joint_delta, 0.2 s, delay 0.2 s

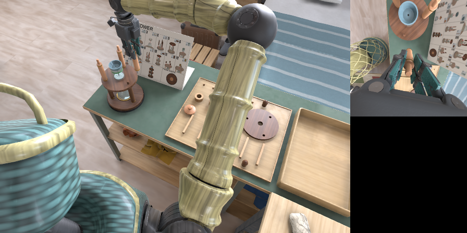R joints 124 21 61 90 123 78 5, 773 1 380, -1 -1 -100, 78 -62 0, 20. Torso joints 688. Camera 1 -215 1065, 54 3 -84, 3 -100 -2

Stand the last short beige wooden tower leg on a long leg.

R474449503482496472531480
